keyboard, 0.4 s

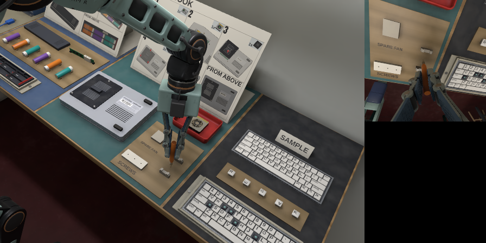R 37 651 508, -3 97 -25, 99 0 -11, 12. Base. Camera 739, 7 73 68, 100 -9 0

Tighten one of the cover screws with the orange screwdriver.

> f1 s1 i11 l2 x3
